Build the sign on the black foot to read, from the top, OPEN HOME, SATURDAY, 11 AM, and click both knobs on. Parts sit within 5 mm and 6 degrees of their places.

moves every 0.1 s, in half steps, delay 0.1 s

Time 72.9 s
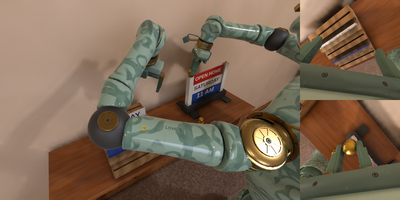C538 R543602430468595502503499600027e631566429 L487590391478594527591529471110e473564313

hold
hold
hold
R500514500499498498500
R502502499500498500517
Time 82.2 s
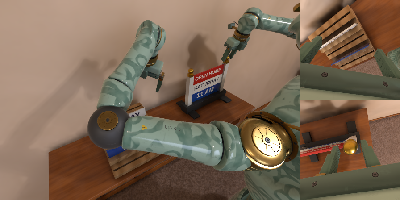C538 R597600460485595528588499547044e675566433 L487590391478594527591529471110e473564313

R528438433
R540456411499498502500
R546478399499498502540
R548494398499498502540
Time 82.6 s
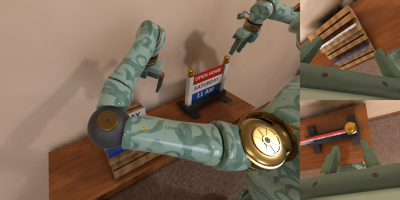C538 R602588448483594529588501548044e680559430 L487590391478594527591529471110e473564313

R543502406499500502540e537508490
R534514425498500501530e524518496
R522522451e513518501
R510516475e506508500
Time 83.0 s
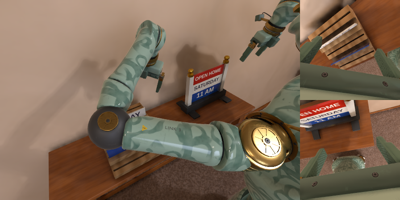C538 R611588430481594529588503548110e688561428 L487590391478594527591529472110e473564313

R504506491
R501502498498500501500
hold
hold
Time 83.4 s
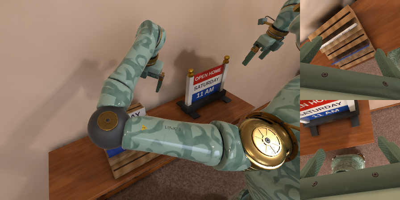C538 R612590427481594528587503548110e689562428 L487590391478594527591529471110e473564313

hold
hold
hold
hold
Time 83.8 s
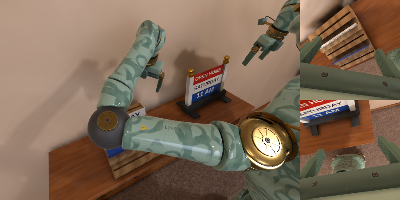C538 R612590427481594528587503548110e689562428 L487590391478594527591529471110e473564313

hold
hold
hold
hold
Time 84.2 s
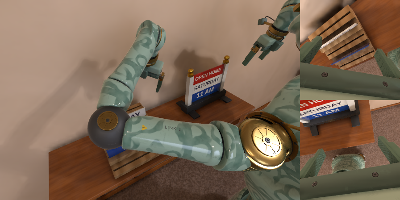C538 R612590427481594528587503548110e689562428 L487590391478594527591529471110e473564313

done
